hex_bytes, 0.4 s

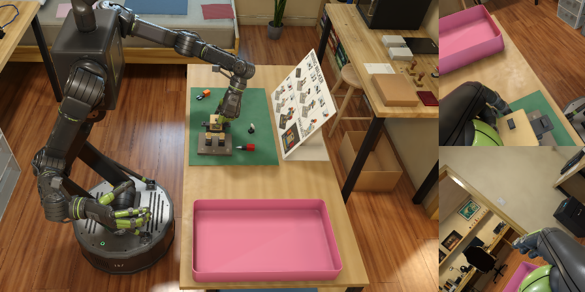R -188 866 637, 85 -4 53, 52 -10 -85, 96, tips 15 -12 123, 21 106 124, 4 106 125, -13 107 122, -28 104 102. L 31 1011 1124, -40 90 17, 3 -18 98, 33, tips 14 -14 124, 14 -79 125, 6 -45 63, -10 -43 56, -22 -42 51. Base. Camera 1963, 3 72 70, 100 -4 0

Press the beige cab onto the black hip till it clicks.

8008008008008008000008008008008008008008008008008008008008008008007E27FA840800800800D02800800800800800800800800800800800800800800800800800800
